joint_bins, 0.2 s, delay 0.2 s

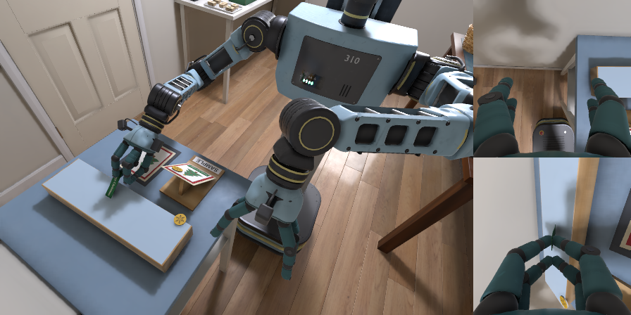R joints 1 45 1 117 -152 59 23, 567 -364 95, 82 -3 -58, -57 2 -82, 0, tips 19 -5 131, 19 7 130, -19 6 130, -19 -5 130. L joints 104 11 -97 73 -99 76 -28, 611 4 202, 45 -2 -89, -4 -100 0, 112, tips 19 66 131, 19 -66 131, -19 -66 131, -19 67 131. Torso joints 619. Base. Camera 784 18 605, -62 -24 -75, -45 89 9

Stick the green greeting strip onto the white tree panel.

131 121 126 137 108 152 151 0 128 128 128 128 128 128 128 128 128 128 128 128 128 128 128 128 128 128 128 255 128 128 128 128 128 128 128 128 128 128 128 128 128 128 128 128
